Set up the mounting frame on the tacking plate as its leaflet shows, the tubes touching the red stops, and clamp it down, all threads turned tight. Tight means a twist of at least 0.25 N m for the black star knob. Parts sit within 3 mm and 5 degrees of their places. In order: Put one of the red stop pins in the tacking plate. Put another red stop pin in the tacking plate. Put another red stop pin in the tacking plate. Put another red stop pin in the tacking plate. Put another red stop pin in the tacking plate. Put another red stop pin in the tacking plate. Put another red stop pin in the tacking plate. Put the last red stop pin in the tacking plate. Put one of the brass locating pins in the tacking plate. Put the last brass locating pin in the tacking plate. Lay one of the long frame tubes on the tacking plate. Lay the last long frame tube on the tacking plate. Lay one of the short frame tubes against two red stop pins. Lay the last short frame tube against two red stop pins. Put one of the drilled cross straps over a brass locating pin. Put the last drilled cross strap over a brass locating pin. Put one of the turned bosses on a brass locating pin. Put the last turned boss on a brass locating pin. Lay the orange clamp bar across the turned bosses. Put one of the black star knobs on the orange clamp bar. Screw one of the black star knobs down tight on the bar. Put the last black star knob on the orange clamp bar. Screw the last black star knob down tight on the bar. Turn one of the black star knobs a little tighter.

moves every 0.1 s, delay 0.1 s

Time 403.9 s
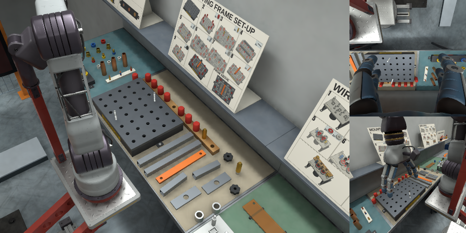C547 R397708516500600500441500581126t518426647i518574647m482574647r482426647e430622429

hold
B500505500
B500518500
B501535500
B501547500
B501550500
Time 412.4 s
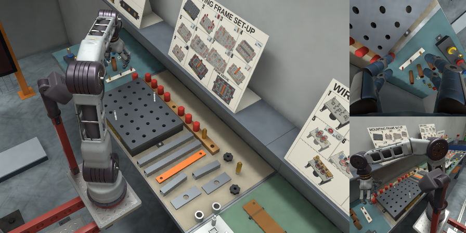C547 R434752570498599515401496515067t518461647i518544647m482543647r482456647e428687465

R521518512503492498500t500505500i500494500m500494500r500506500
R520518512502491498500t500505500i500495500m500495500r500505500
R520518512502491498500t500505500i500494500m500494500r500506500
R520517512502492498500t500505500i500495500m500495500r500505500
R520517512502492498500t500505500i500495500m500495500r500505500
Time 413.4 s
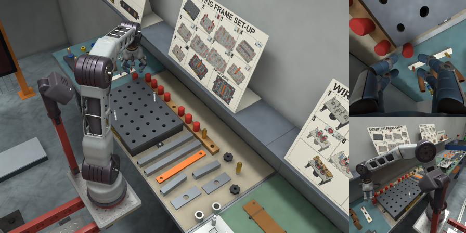C547 R452769581498598521401500489039t518474646i518529646m482529646r482471646e433689476

Rt500498501
R500501500
R499505501t500499500
R499511501501500500500m500501500
R499514500
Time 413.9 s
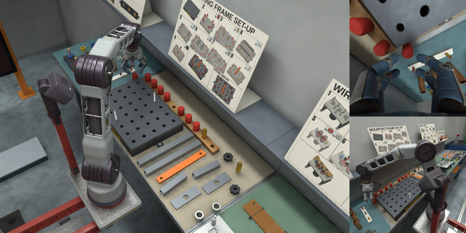C547 R451770581498598521401500489038t518473647i518527647m482527647r482473647e433689477

R500514500
R500511500
R500508500
hold
hold
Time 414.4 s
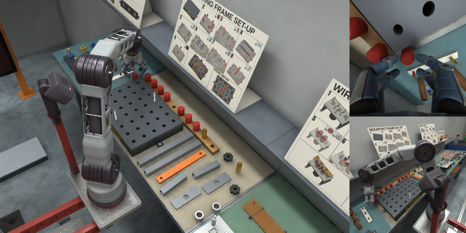C547 R451776581498598522401500489038t518473646i518527647m482527647r482473647e433690478

hold
Rt500503500i500496500m500496500r500504500
Rt500507500i500493500m500493500r500507500
Rt500510500i500490500m500490500r500510500
Rt500510500i500495500m500493500r500505500
Rt500499500i500499500m500495500r500505500
Rt500505498i500491497m500494498r500507498
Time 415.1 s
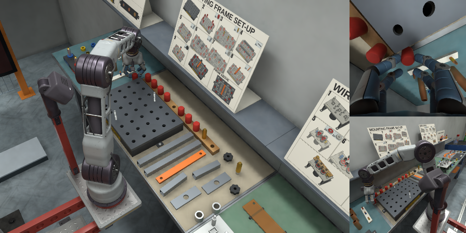C547 R451776581498598522401500489026t518480647i518522648m482519647r482481647e433690478

Rt500516494i500474490m500480491r500521491
Rt500527488i500463481m500468482r500532482
Rt500530485i500460477m500470481r500530481
Ri500460478m500476486r500524486
Rt500528486i500462479m500478487r500522487
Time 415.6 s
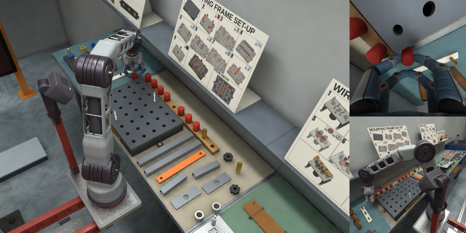C547 R451776581498598522401500489023t518481647i518520647m482505641r482495641e433690478

Rt500527487i500462480m500479488r500521488
Rt500526488i500463481m500479488
R500494500t500525488m500480488r500520488
R500484500i500464482m500480489r500520489
R499470498t500525489r500519489
R497458495
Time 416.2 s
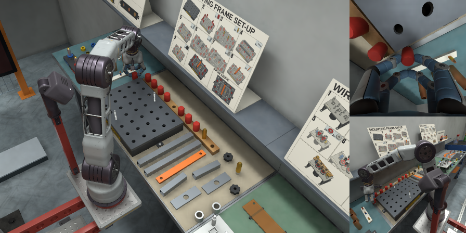C547 R451773581498598522401500489023t518481646i518520647m482505642r482495642e433689477

R491459485
R483471471i500465483m500481490
R477485461t500524489m500482490r500518490
R474496456i500466483
R473502454
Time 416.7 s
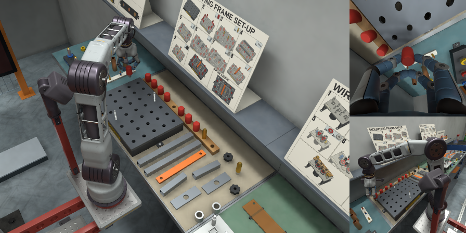C547 R445757570498597522401500490023t518481646i518520647m482505642r482495642e430687463

R473503453t500523490i500466484
R473503453
R473503453
R474503455i500467484m500483491r500517491
R476502457
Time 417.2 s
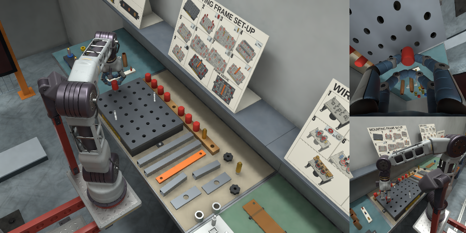C547 R431759545498597523401501490023t519481646i518520647m482505642r482495642e426687437

R480503465
R486504476
R492504487
hold
hold
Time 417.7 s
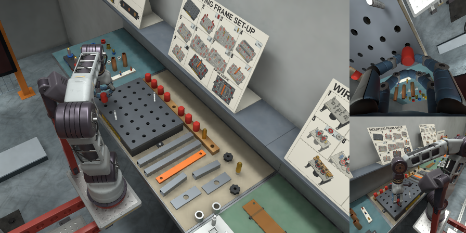C547 R422761529498597522401500490023t519481646i518520647m482505642r482495642e429690420

R500499500
hold
hold
R501499499501500501500
R503498497503500502500
R503501497
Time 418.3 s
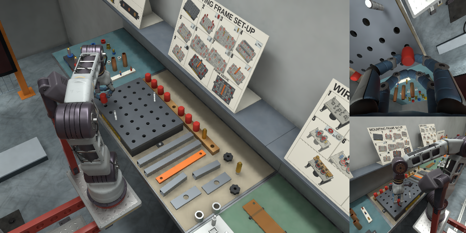C547 R422761528497597522401500489023t519481646i518520647m482505642r482495642e429690420

R501504499
R500507500
R500508500
R500510500
R500511500
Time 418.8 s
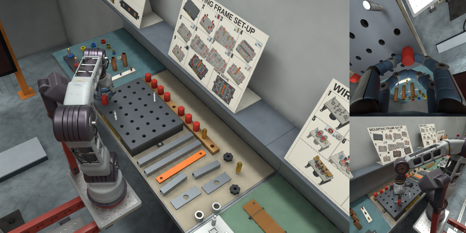C547 R423763528496597525401499489023t519481646i518520647m482505642r482495642e428691418

R500509500
R500506500
hold
hold
hold
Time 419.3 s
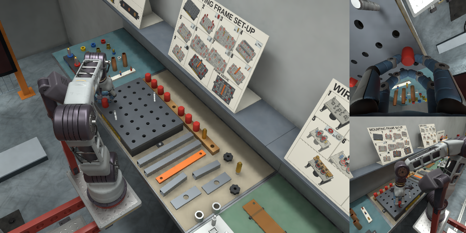C547 R423768528496597524401499489023t519481646i518520647m482505642r482495642e428690419

R500500500t500517494i500475490m500487494r500513494
Rt500506498i500491497m500496498r500504498
Rt500499500i500500501m500501500r500500499
Ri500501500r500499500
hold
Rt500500499i500500499m500500499r500499500
Rt500497500i500502500m500502500r500498500
Rt500493500i500506500m500510502r500490502
Rt500492500i500508499m500516503r500484503
Rt500495500i500505499m500516503r500484503
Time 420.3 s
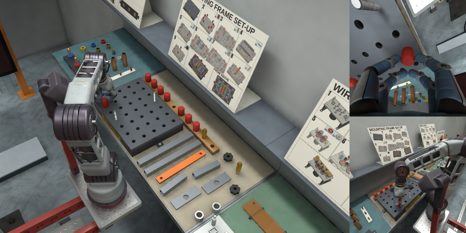C547 R423768528496597524401499489032t519476647i518524647m482510643r482490643e428690419

Rt500499500i500501500m500511502r500489502
Rt500501500m500506501r500494501
R500499500i500498500m500503501
R500490501t500501500
R503481503
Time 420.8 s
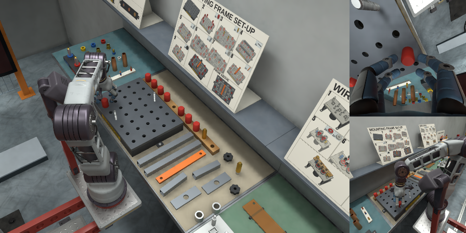C547 R423767528496597524401499489040t519472647i518528647m482526646r482474646e428690419

R511477511502502500500r500499500
R519480520504504500500
R526489528505505499500
R532498534506505499500
R534503537507506499500
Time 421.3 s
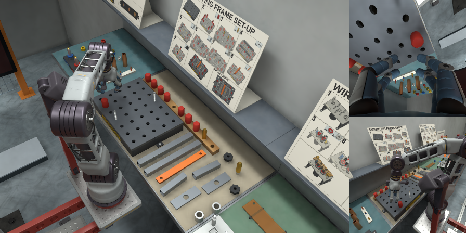C547 R430758536497596529400499494039t519473647i518527647m482527647r482473646e425689423

R535504537507506498500
R535504537508506498500
R534505537508506499500
R534504537508506499500
R534504538507506499500
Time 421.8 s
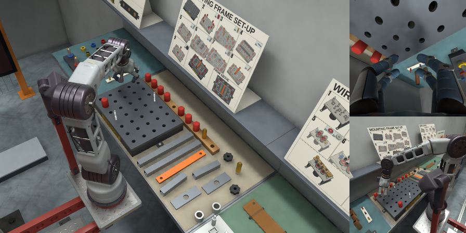C547 R448760556502591541400500504039t519473647i518527647m482527647r482473646e425686440

R534504537507506499500
R532505535507505499500
R527505529507504499500
R520506522506504499500
R512509513
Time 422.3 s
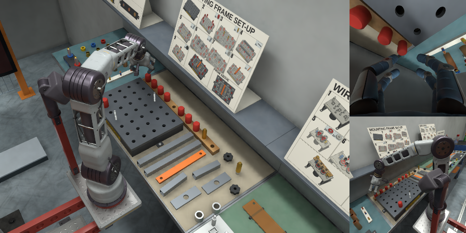C547 R465762575507586551401500514039t519473647i518527647m482527647r482473646e429686456

R506512506
R502509502
hold
hold
hold
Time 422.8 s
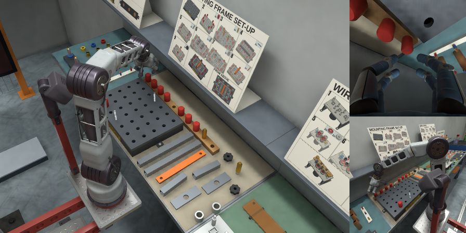C547 R468766579509584553401500516039t519473647i518527647m482527647r482473646e431686460

R500509500
R500517500
R500519500
R500514499
R500508499501500500500
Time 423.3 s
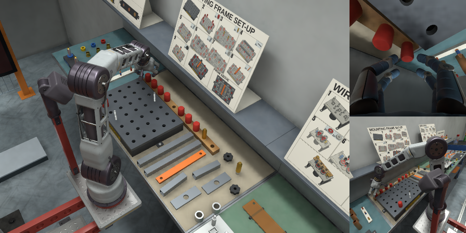C547 R468772579509584553401500516039t519473647i518527647m482527647r482473646e432687462

hold
R500500500
Rt500502500i500498500m500498500r500501500
Rt500505500i500495500m500495500r500505500
Rt500508500i500492500m500492500r500508500
Rt500510500i500490500m500490500r500510500
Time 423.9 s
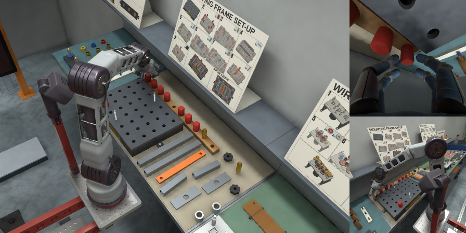C547 R468774579509584554401500516033t519476647i518525647m482524647r482475646e432687462

Rt500502500i500495500m500495500r500504500
Rt500499499i500500499m500495500r500504500
Rt500504499i500497499m500499500r500501500
Rt500515495i500482494m500484494r500515494
Rt500525490i500468486m500472485r500528486
Rt500531484i500460477m500466478r500534479
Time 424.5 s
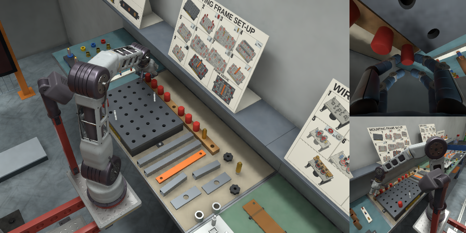C547 R468774579509584554401500516024t519480647i518520647m482509644r482490644e432687462

Rt500530485i500461478m500476484r500524485
Rt500529486m500477486r500523487
Ri500461479
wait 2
R500488500t499527487i500462480m500478487r500521487
R499475499
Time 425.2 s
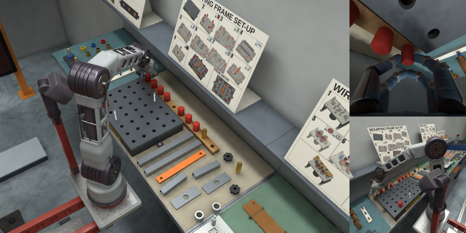C547 R468774579508584553401500516023t519481646i518520646m482505642r482495642e432687462

R494463495t500527488i500463481m500479488r500521488
R486460489t500526488
R473469479r500520488
R463485471i500464481
R458496467
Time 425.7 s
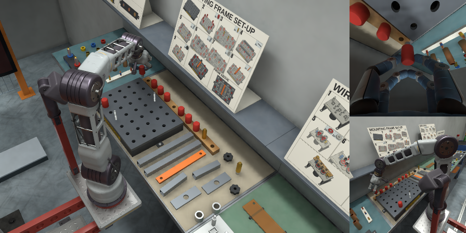C547 R460757572509584554401500516023t518481646i518520647m482505642r482495642e428686452

R456501466
R456503465t500525489i500464482m500480488r500519489
R456503465
R458502467
R462502470
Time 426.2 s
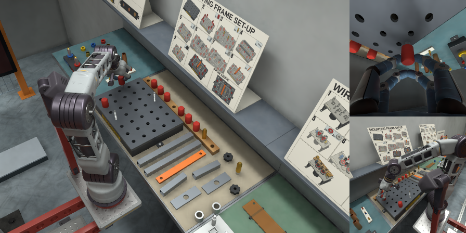C547 R437758553509584554401500516023t518481646i518520647m482505642r482495642e425688428

R472503477
R482504486i500465482m500481489r500519490
R491503494
R497501498
hold
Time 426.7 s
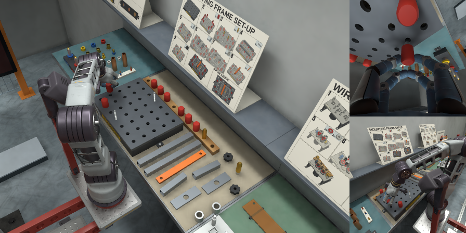C547 R426760545509584554401500516023t518481647i518520647m482505642r482494642e430691418

Rt500524490i500466483m500482490r500518490
hold
R500499499500500501500
R499500498i500467484r500517491
R499502498501500501500t500523490m500483491r500516491
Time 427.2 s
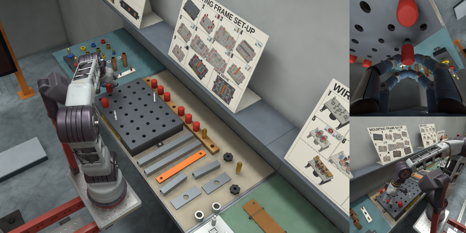C547 R426760544508584554401499516023t518481647i518520647m482505642r482494642e430691418

R500505499i500468485m500484491
R500507500t500522490i500469485r500515492
R500508500
R500509500m500485492
R500511500
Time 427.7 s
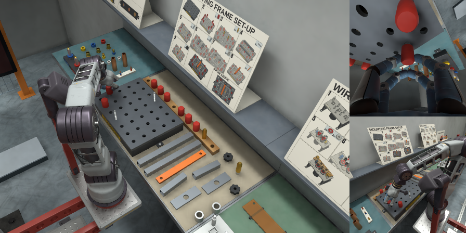C547 R426763544507584554401498516023t519481647i518520647m482505642r482494642e430691417

R500510499
R500506499
R500502500
hold
hold
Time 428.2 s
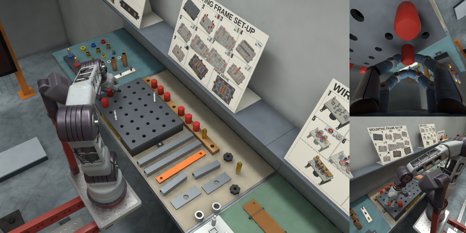C547 R426767544507584554401498516023t519481647i518520647m482505642r482494642e430691418

Rt500517493i500476490m500488494r500512494
Rt500506498i500491497m500496498r500504498
Rt500499500i500500501m500501500r500499500
Ri500501500
R500501500t500499500
R500501500i500500499m500501500r500499500
Rt500497500i500502500m500502500r500498500
Rt500494500i500506500m500510502r500490502
